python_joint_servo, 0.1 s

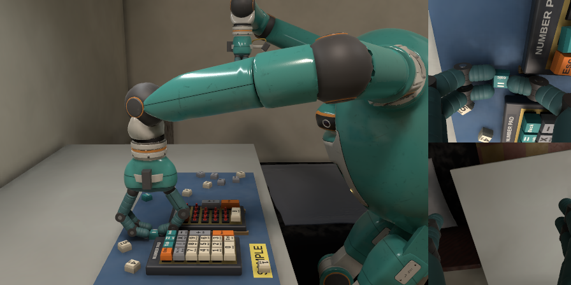R joints 125 69 -67 119 116 -98 -9, 392 -133 221, 0 0 -100, 0 100 0, 126, tips 0 -75 146, 12 74 147, -12 74 147. L joints 89 89 -74 86 -82 78 -156, 519 457 17, 0 1 -100, -99 -10 0, 12, tips 0 16 129, 12 -12 131, -12 -13 131. Torso joints 403. Camera 337 1071 349, 11 -96 -25, -99 -12 -1
right.servo_j([2.175, 1.203, -1.175, 2.080, 2.022, -1.705, -0.149])
right.gripper.move(0.126)
right.move_thumb(0.000, -0.075, 0.146)
right.move_index(0.012, 0.074, 0.147)
right.move_middle(-0.012, 0.074, 0.147)
left.servo_j([1.553, 1.549, -1.292, 1.507, -1.438, 1.356, -2.715])
left.gripper.move(0.012)
left.move_thumb(0.000, 0.016, 0.129)
left.move_index(0.012, -0.012, 0.131)
left.move_middle(-0.012, -0.013, 0.131)
torso.move(0.403)

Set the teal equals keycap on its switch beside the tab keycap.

left.servo_j([1.561, 1.555, -1.286, 1.509, -1.435, 1.370, -2.716])
left.gripper.move(0.000)
left.move_thumb(0.000, 0.013, 0.128)
left.move_index(0.012, -0.009, 0.129)
left.move_middle(-0.012, -0.011, 0.130)
